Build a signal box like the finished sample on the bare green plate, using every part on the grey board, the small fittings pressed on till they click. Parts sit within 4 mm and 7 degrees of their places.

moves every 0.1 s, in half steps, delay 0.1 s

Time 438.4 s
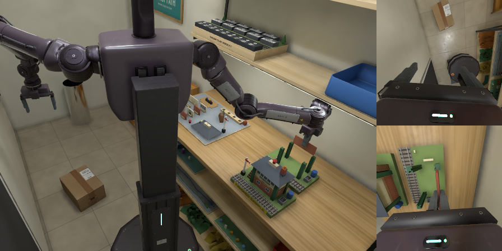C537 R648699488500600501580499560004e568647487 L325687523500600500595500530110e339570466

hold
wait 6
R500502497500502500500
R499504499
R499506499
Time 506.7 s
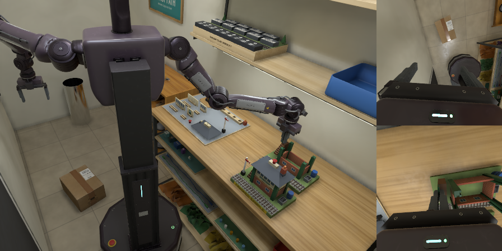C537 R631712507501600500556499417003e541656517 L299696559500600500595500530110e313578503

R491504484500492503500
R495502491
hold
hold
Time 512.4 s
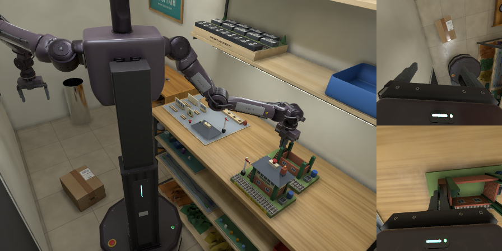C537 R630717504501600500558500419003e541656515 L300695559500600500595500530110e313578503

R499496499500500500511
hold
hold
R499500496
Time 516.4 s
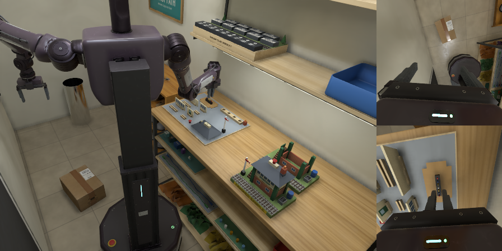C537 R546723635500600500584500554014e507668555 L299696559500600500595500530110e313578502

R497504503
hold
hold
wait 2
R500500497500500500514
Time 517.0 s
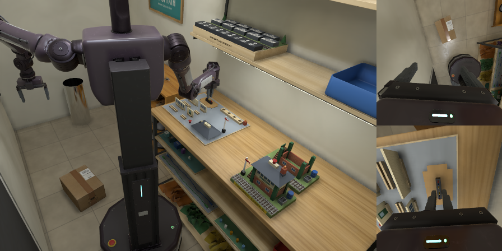C537 R546723635501600500584499554014e508667555 L299696559500600500595500530110e313578502

hold
hold
hold
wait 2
R501500499
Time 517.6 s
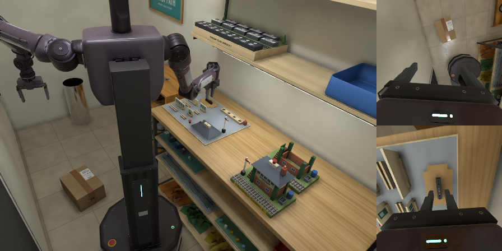C537 R546723635501600500584499554028e508667555 L299696559500600500595500530110e313578502

R501510499500500503500
R500524497
R500532497
R500534497500498500500
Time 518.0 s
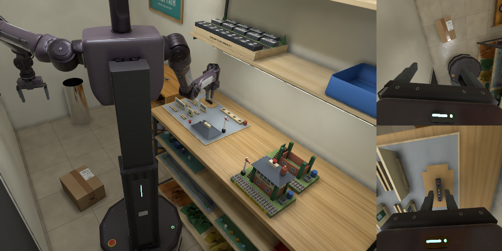C537 R546728635499600500584501554028e509667555 L299696559500600500595500530110e313578502

R501526499
R501514499
R500504497
hold
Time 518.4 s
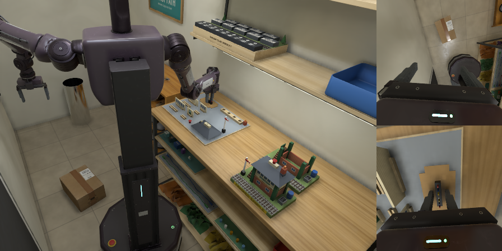C537 R546732635499600500584501554028e510667555 L299696559500600500595500530110e313578502

hold
hold
R501500499500500500471
hold
hold
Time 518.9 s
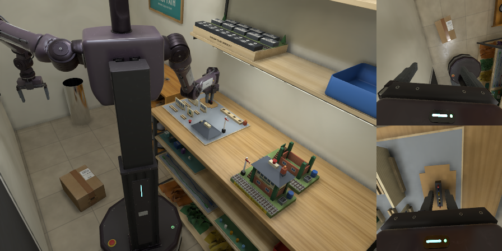C537 R546732635499600500584501554023e510667555 L299696559500600500595500530110e313578502

hold
hold
hold
R502490493
R508476485
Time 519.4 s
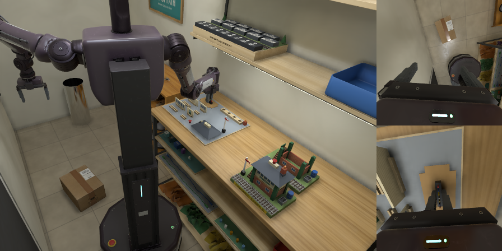C537 R546732635499600500584501555013e510667555 L299696559500600500595500530110e313578502

R518464467
R529456446
R540458428
R548470416
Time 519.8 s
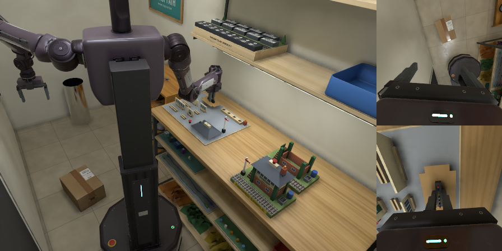C537 R551724627500600500584500555013e506670550 L299696559500600500595500530110e313578502

R551478410
R554480407
R556478408e490504493
R555478406e494502500
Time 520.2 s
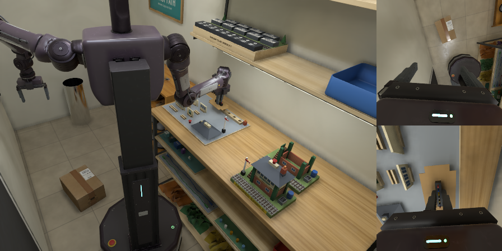C537 R562719607499600500584500554013e502672545 L299696559500600500595500530110e313578502

R556478408
R556478408
R555478406
R555478406
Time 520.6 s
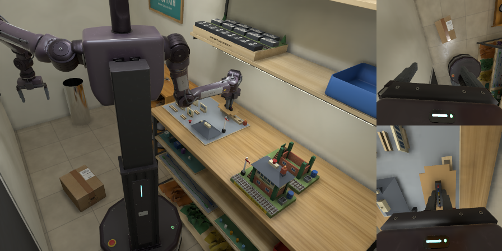C537 R575714586499600500584501555013e502672546 L299696559500600500595500530110e313578502

R556478408
R556478408
R556478408
R556478408
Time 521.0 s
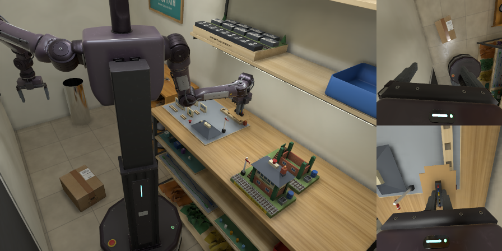C537 R589709563499600500584501555013e508671546 L299696559500600500595500530110e313578502

R556478408
R556478408499498499500
R556478408499496499500
R556478408500496500500
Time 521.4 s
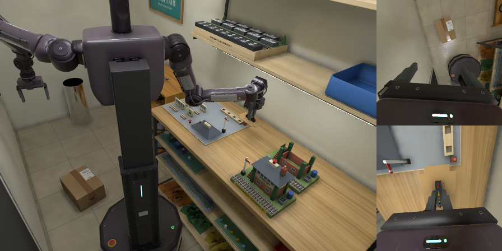C537 R601705543499600500583501556013e519668542 L299696559500600500595500530110e313578502

R555478406500496500500
R554478407500494497500
R549480414
R542482424499498499500e532486452
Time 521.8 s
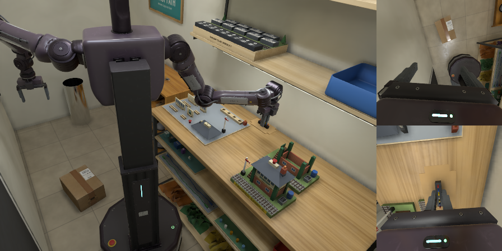C537 R612701526500600501581500559013e531663534 L299696559500600500595500530110e313578502

R531486439
R519490458
R511494476
hold
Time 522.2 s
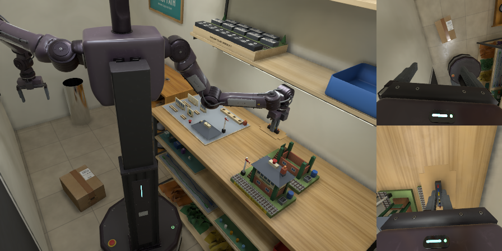C537 R618698514500600500581500559013e536661527 L299696559500600500595500530110e313578503

R500500497
hold
hold
B496499500
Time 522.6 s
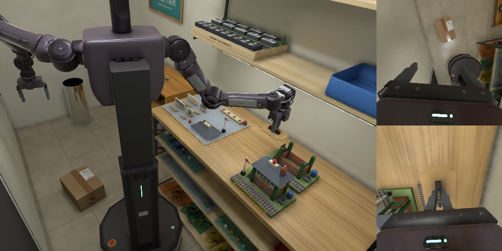C537 R618698514500600500581500559013e536661527 L299696559500600500595500530110e313578503

B486495500
B471491500
B458487500
B450484500
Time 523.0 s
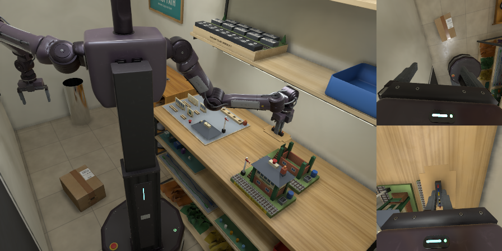C537 R624698505500600499581500559013e543661517 L305696551500600499595500530110e320578492

B447483500
B450485500
B458487500
B470491500
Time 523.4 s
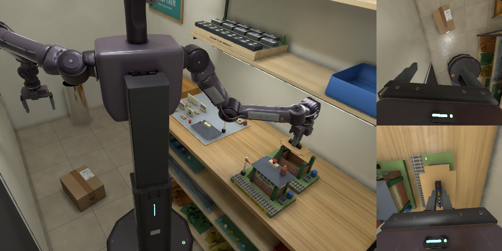C537 R640699483500600500581500559013e556661498 L321695528500600500595500530110e333578474

B485495500
hold
hold
hold
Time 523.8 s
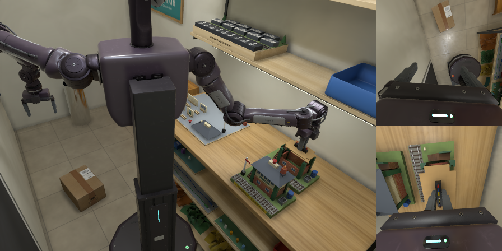C537 R641698482500600500581500559013e558661495 L322696528500600500595500530110e335578471

hold
hold
hold
hold
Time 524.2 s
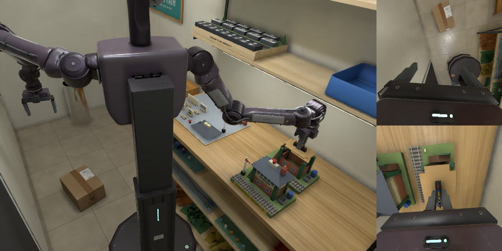C537 R641699482500600500581500559013e558661495 L322695528500600500595500530110e335578471

hold
hold
hold
R500504497
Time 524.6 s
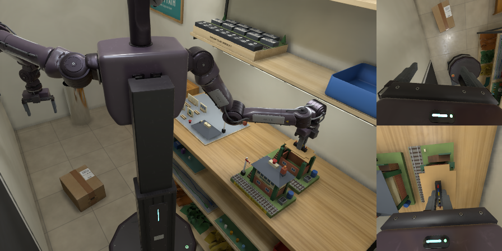C537 R641698483500600500581500559013e558661495 L322696528500600500595500530110e335578471

R500510497
R499512499
R500508500
hold
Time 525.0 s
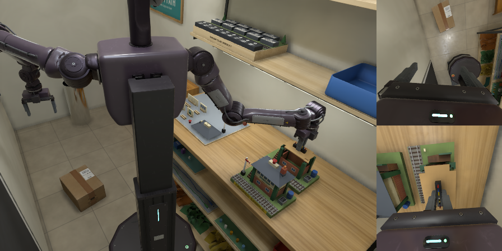C537 R641701483500600500581500559013e557662495 L322696528500600500595500530110e335578471

hold
hold
hold
R500502497
R500506497
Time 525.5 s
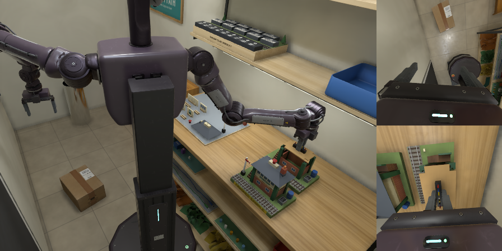C537 R641701483500600500581500559013e557662494 L322696528500600500595500530110e335578471

R500508497
R500508497
hold
hold
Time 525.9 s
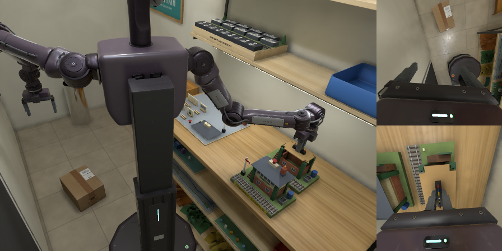C537 R641703482500600500581500559013e557662494 L322696528500600500595500530110e335578471

hold
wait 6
R499502499501500501500
R500504500
R501504499
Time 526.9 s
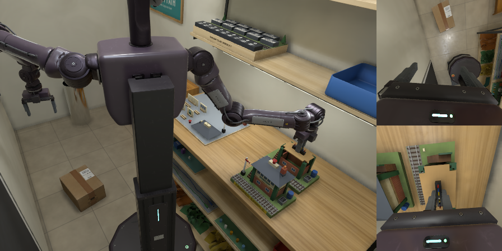C537 R641704483499600500581500559013e557662494 L322696528500600500595500530110e335578471

R500504497
R499504499
R499504499
R499506499
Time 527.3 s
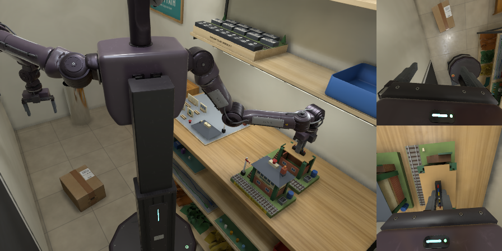C537 R641705483499600500581500559013e557662493 L322696528500600500595500530110e335578471

R500508497
R500506497
hold
hold
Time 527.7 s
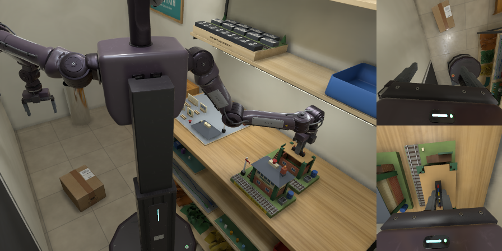C537 R641706483499600500581500559013e557662492 L322696528500600500595500530110e335578471

hold
R499514499
R499530499
R500542497
R500546497
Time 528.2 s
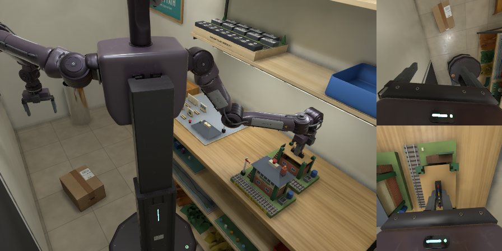C537 R640711483499600500581501559013e556663490 L322696528500600500595500530110e335578471

R500536497
R500520497
R500508500
hold
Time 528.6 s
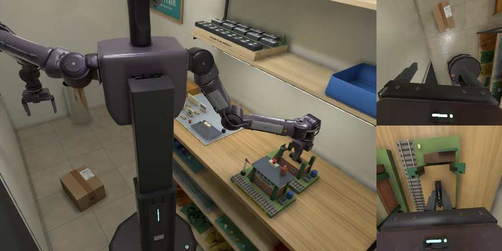C537 R641717482499600500581500559013e555663488 L322696528500600500595500530110e335578471

hold
hold
R500502497500498500511
hold
hold
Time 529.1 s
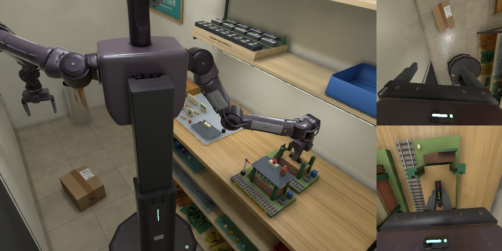C537 R641717483499600500580500560013e555663488 L322696528500600500595500530110e335578471

hold
R500490500
R500472500
R499454501500502500500
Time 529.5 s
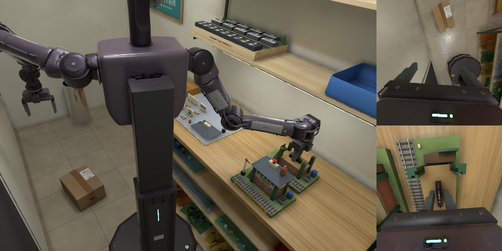C537 R641716483499600500580501560024e555663489 L322696528500600500595500530110e335578471

R493444507500506500500
R482446519502514496500
R469458537502524493500
R458474549500532492500
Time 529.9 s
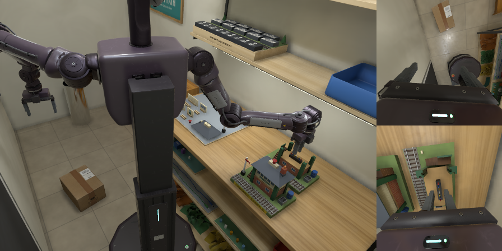C537 R638705486502600500585498553024e551665497 L322696528500600500595500530110e335578471

R457488556502534490500
R455498558505536490500
R455502558506536489500
R455504558507534490500
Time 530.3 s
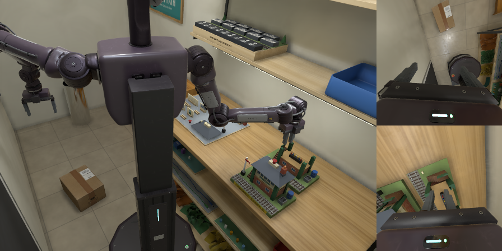C537 R628702499510599501595490528024e537671503 L322696528500600500595500530110e335578471

R455506560509534492500
R455506560512536492500
R456506559513536493500
R455506560513534493500
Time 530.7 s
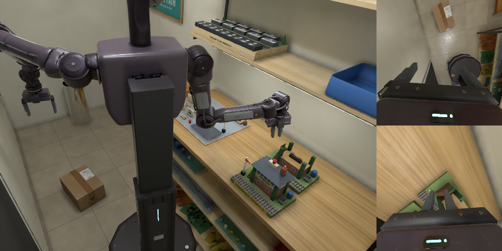C537 R618703513518598504598482501024e523675503 L322696528500600500595500530110e335578471

R455508560513534496500
R454508559514534498500
R455506560516534499500
R455506560517534501500
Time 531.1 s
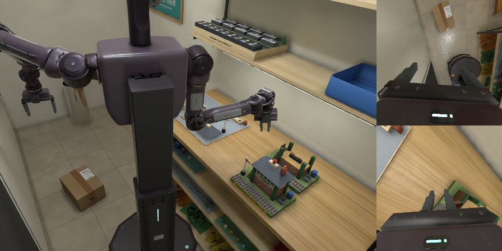C537 R606705528523597509593481469024e512676499 L321696528500600500595500530110e335578471

R455508560517534501500
R455508560517534504500
R454508559517534506500
R455506560517534506500
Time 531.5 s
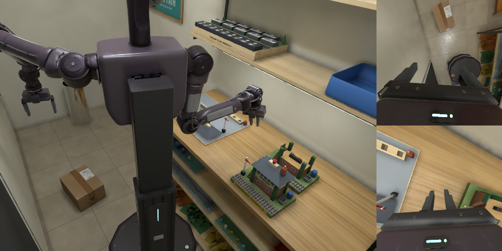C537 R595707542524596515582488444024e506676493 L321696528500600500595500530110e335578471

R454506559515534508500
R454506559515532511500
R455508560515532511500
R453508562514534512500
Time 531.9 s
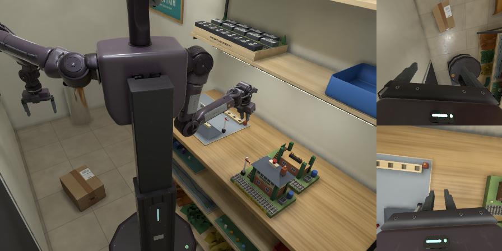C537 R586708554522596519567499426024e505676488 L321696528500600500595500530110e335578471

R452506560514534512500
R452506560512532513500
R454506559512532513500
R454506559511534515500
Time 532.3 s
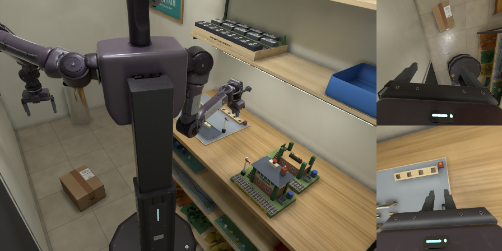C537 R574710569519596523542513410024e509676487 L321696528500600500595500530110e335578471

R454508559509534516500
R452506560508534514500
R451506559506534516500
R452506557505532517500
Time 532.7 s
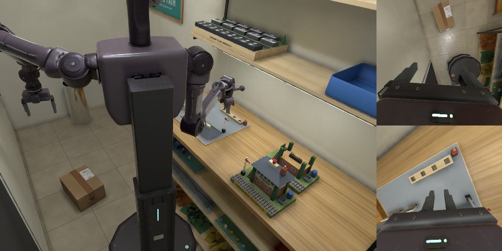C537 R564711581515596524519521404024e514676492 L321696528500600500595500530110e335578471

R451506559504532516500
R451506559501534516500
R452506557499534514500
R451506556499534514500
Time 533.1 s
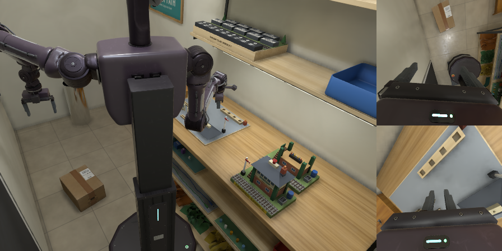C537 R553713594509597522491523403024e517676501 L321696528500600500595500530110e335578470

R451506556497534514500
R451506556495536513500
R451506556495536513500
R451506556494534511500
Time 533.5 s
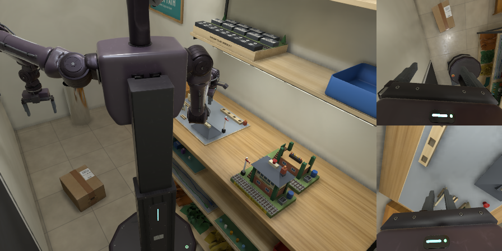C537 R541715607505598517462518409024e518673515 L321696528500600500595500530110e335578470

R450504554493534510500
R451504553491536508500
R451506553491536508500
R451506553490534507500
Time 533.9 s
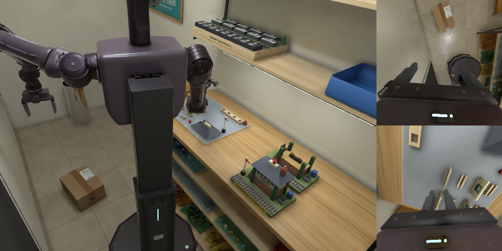C537 R529716621501600508435507424024e515666530 L321696528500600500595500530110e335578470

R452504552490534504500
R458504543491530502500e475452564
R469504531494522503500e480460546
R481506518497512503500e484468533
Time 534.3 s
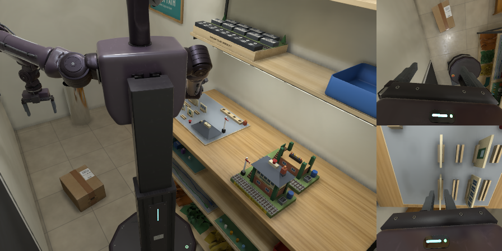C537 R520718631500600501421501439024e510656544 L321696528500600500595500530110e335578470

R491506508500506500500
R497506500
R501502499
hold
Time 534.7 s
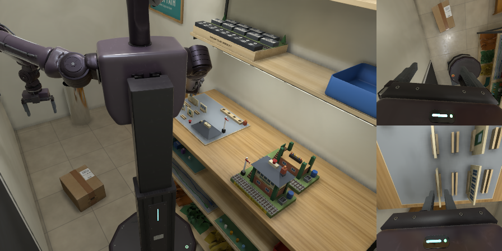C537 R518719633500600500418501443024e509654546 L321696528500600500595500530110e335578470

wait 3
R503498497
R506498497
hold
hold
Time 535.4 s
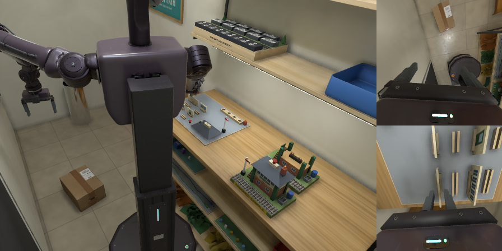C537 R518719633500600501418501442024e509654546 L321696528500600500595500530110e335578470

hold
R502512496499502501500
R502526496
R500534497
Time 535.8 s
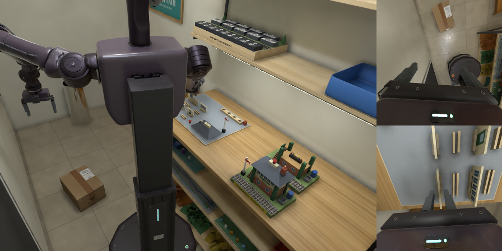C537 R518722633500600500418500443024e509653547 L321696528500600500595500530110e335578470

R501536499
R503526497
R503514497
hold
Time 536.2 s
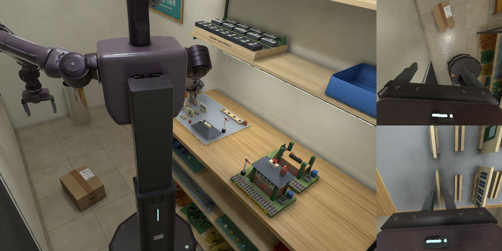C537 R518729633500600500418500443024e508652548 L321696528500600500595500530110e335578470

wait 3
R502498496500500500476
hold
hold
R501498499
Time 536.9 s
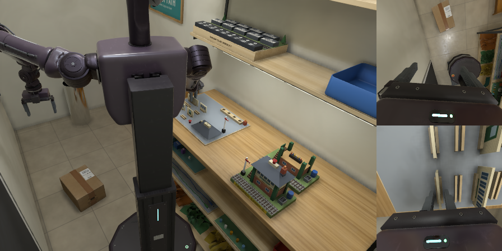C537 R518729633500600500418500443024e508652548 L321696528500600500595500530110e335578470

hold
hold
hold
hold
